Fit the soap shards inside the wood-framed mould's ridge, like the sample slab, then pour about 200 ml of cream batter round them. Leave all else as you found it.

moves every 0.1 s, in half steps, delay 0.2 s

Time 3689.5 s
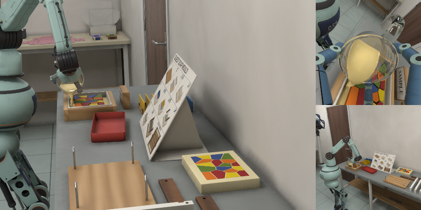C515 R404613778486547587598494519103t500440647i551530647m448530646e388507757

R490498558
R490498552
R490500545
R493504538
R496508528
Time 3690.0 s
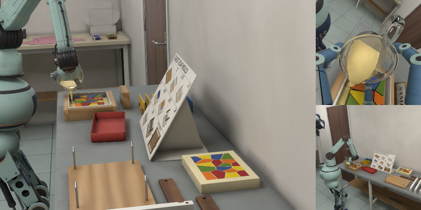C515 R401613795486545588598493519103t500440647i551530647m448530646e390504763

R497506520
R497500514496500499500
R497492508490500498500
R497484508482500498500
R498480512474500495500
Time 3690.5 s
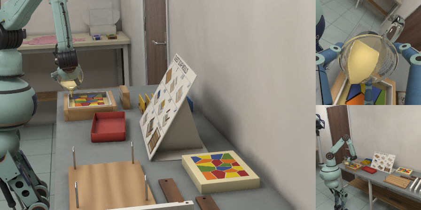C515 R400615801486548587598493519103t500440647i551530647m448530646e390502767

R498476516468500495500
R496474516463500495500
R497476514462500493500
R497480514462500493500
R500484513463500495500
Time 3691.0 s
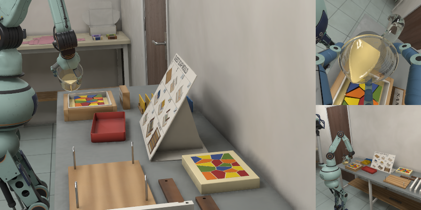C515 R400611804489569571598495521103t500440647i551530647m449530646e378489781

R500490511463498495500
R498494510464498493500
R497496508468500495500t499524498i466480493m539483493
R500496506472500494500
R501498504478500496500
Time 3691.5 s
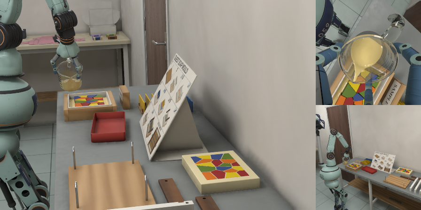C515 R399609807494592538597497523103t500440647i551530647m449531647e357478799

R499498502488500498500
R500496500
Rt499524498i464481493m537481493
hold
hold
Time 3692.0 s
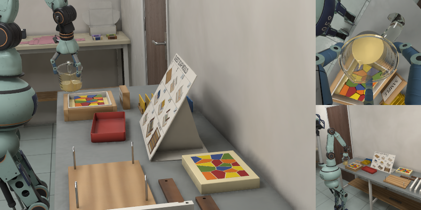C515 R399609808497597525597497523103t500441647i552530647m450531647e353477801

hold
hold
hold
hold
hold
